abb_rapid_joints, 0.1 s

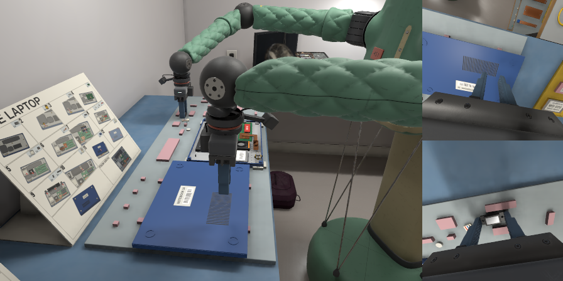R joints 98 45 -112 94 94 -73 63, 836 -265 26, 0 0 -100, -25 -97 0, 50. L joints 96 59 -97 96 -87 87 19, 811 420 125, 0 0 -100, 30 95 0, 26. Torso joints 648. Base. Camera 921 911 467, -15 -89 -44, -98 18 -1
T_ROB_R: MoveAbsJ [98.2,44.6,-112.0,94.5,94.2,-73.1,62.8], vmax, fine, tool0;
T_ROB_R: g_MoveTo 49.7;
T_ROB_L: MoveAbsJ [95.8,59.2,-97.3,96.2,-87.5,87.0,19.3], vmax, fine, tool0;
T_ROB_L: g_MoveTo 25.9;
Set_torso [647.6];
Set_base [0.0,0.0,0.0];

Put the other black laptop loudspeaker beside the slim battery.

T_ROB_R: MoveAbsJ [98.2,44.5,-112.0,94.5,94.2,-73.3,62.8], vmax, fine, tool0;
T_ROB_R: g_MoveTo 9.7;
